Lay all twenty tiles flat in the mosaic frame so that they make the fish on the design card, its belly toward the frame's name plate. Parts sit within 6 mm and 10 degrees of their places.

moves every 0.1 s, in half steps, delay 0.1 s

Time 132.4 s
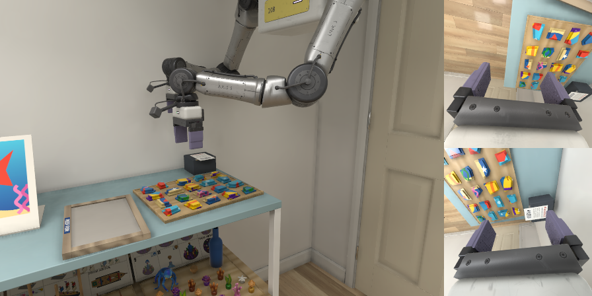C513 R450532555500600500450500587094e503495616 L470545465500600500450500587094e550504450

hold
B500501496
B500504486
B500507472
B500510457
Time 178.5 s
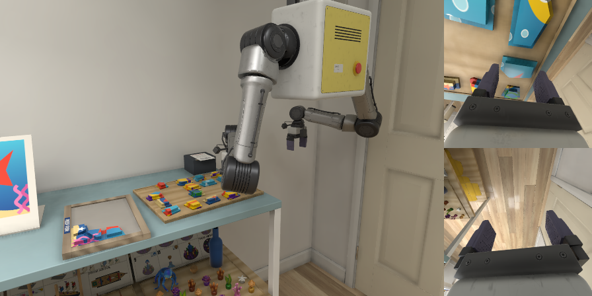C513 R593589625500600500578500563094e662551582 L507597533500600500582500557066e507566453

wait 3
L497512500
L497524500
L500524500
L500516500
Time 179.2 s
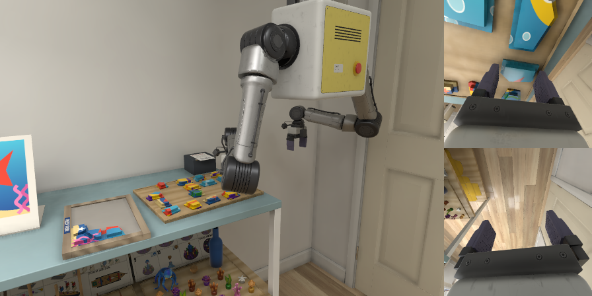C513 R593589624500600500578500563094e662551582 L507600533500600500582500557066e507566452

L500508500
hold
hold
L500500500500500500483
hold
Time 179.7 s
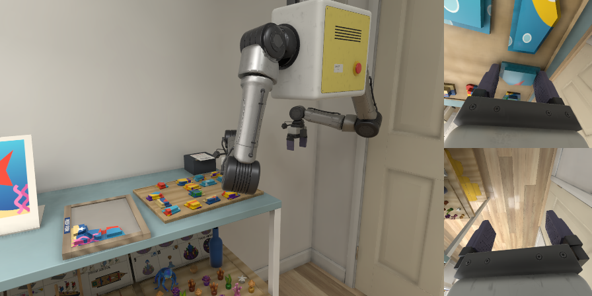C513 R593589625500600500578500563094e662551582 L507602533500600500582500557066e507565452

hold
hold
hold
hold
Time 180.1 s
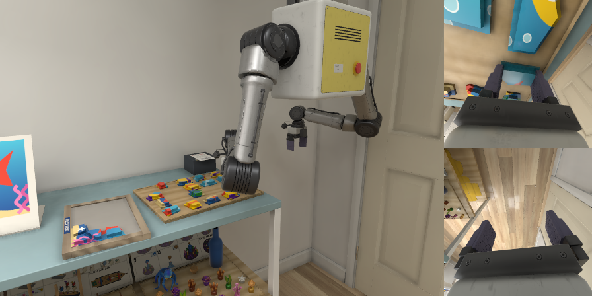C513 R593589625500600500578500563094e662551582 L507602533500600500582500557053e507565452

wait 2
L500476500
L496454498500502500500
L478454477500514500500
L453468450499528498500
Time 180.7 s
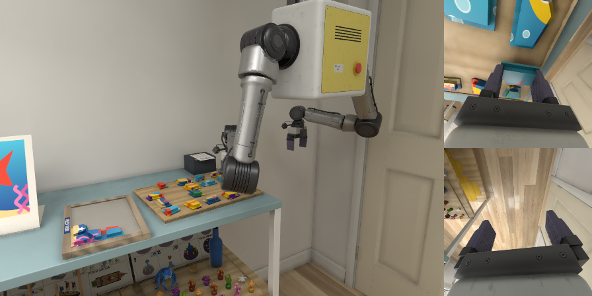C513 R593589625500600500578500563094e662551582 L506595532500600500583500556053e507565452

L428482424499542498500
L414492409500552500500
L408496401500556500500
L408498401500556500500
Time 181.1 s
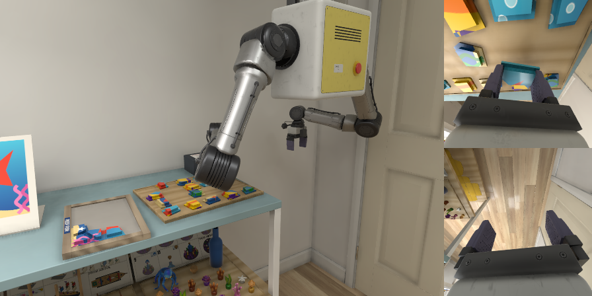C513 R593589625500600500578500563094e662551582 L491592515500600500597500525053e491555437

L408500401500556500500
L408500401500556500500
L408498401500556500500
L407500402498556501500e430346457
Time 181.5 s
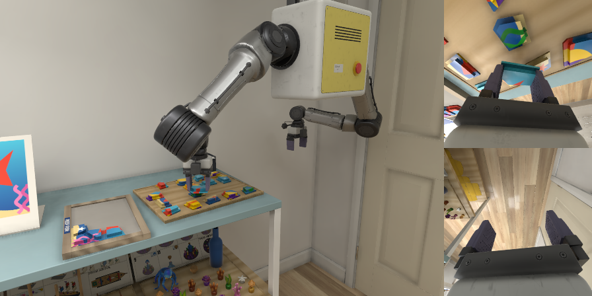C513 R593589624500600500578500563094e662551582 L472592494500600500599500483053e473528416

L408500404498556501500e430340483
L412498406500554500500
L418498414500552500500
L420498420500550500500e419358586
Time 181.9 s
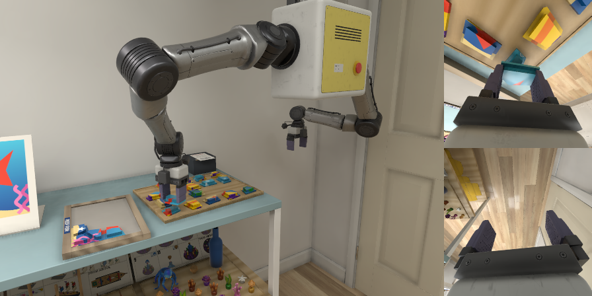C513 R593589624500600500578500563094e662551581 L453592472500600500584500445053e456493412

L420500417500550500500e442390586
L413500408500552500500e455420586
L422500416500546500500e464448579
L442500443500534500500e474476565
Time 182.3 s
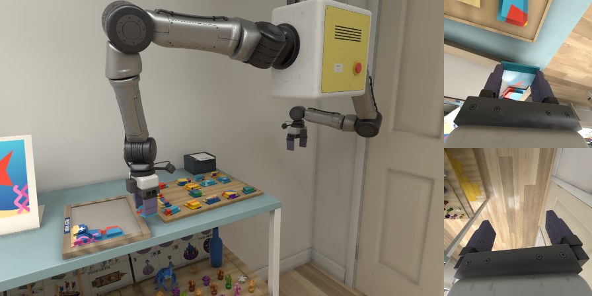C513 R593589624500600500578500563094e662551581 L435592453500600500557500418053e443469430

L464504462500524500500e481494552
L480510477500514500500e492504523
L490514490e501516492
L498516497e506518478
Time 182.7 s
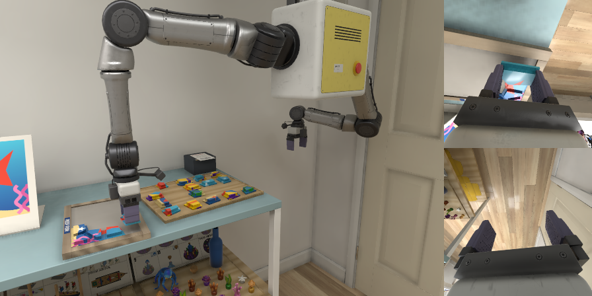C513 R593589625500600500578500563094e662551582 L428594446500600500544500410053e438466441

L500512500e508516477
Le507508480
hold
L500500500
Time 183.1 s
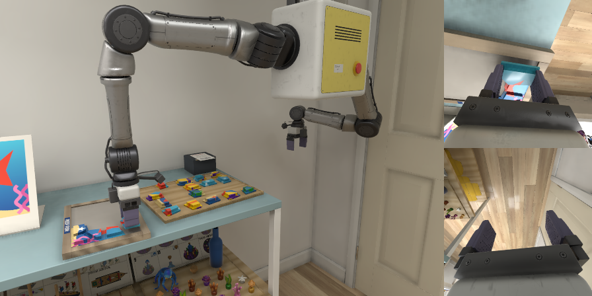C513 R593588625500600500578500563094e662551582 L428596446500600500545500411053e439469437

hold
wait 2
L500502500500502500500
L500506500
L502510499e509512478
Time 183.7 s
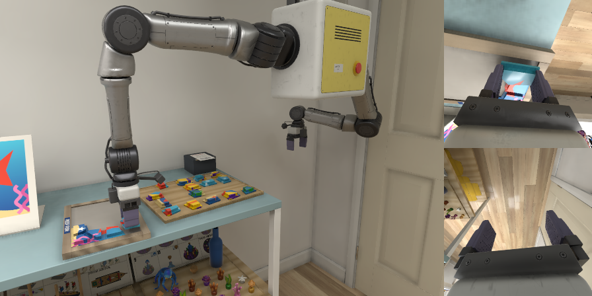C513 R593589625500600500578500563094e662551582 L428596446500600500544500410053e440469436

L502510499e511520472
L500510500e511518474
L499510498e512518473
L500510500e514518472
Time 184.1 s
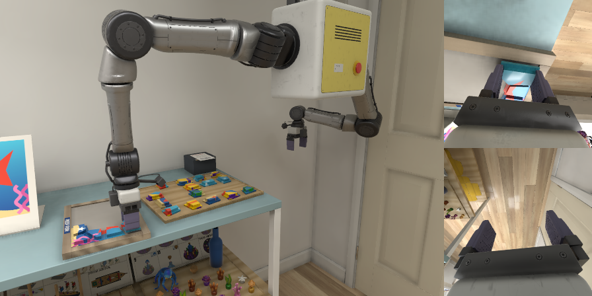C513 R593589624500600500578500563094e662551582 L428598446500600500544500410053e442473431

L502508499e514516472
L502506499e514516475
L502504499e511512482
Le506506491
